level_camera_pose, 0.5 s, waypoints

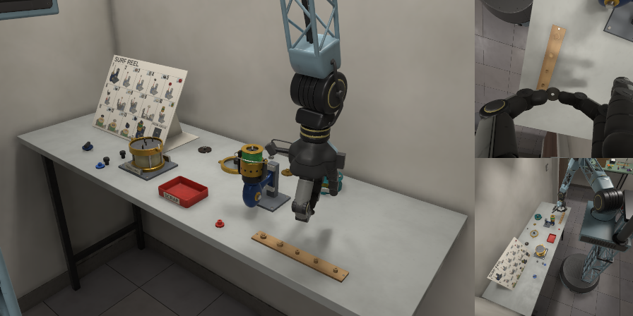R 156 506 770, 0 100 0, 43 0 90, 17, tips 0 -23 157, 30 113 166, 0 18 159, -30 108 169. Base. Camera 619, 0 44 90, 100 0 0
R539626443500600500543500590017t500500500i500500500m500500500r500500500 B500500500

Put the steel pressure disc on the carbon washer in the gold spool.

R522605466500600500538500593002t500502500i500500499m500498499r500499501
